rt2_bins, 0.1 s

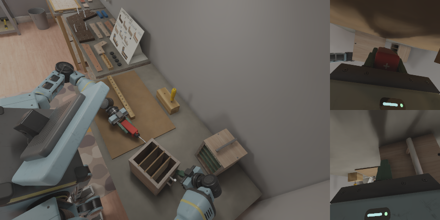R 591 -289 67, -20 67 -72, -96 -28 1, 0. L 485 69 59, 28 -90 -33, 95 30 -2, 42. Base. Camera 309 -428 944, 39 46 -79, 84 -53 11

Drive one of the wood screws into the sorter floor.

0 128 128 128 128 128 128 254 128 128 128 128 128 128 181 128 128 128
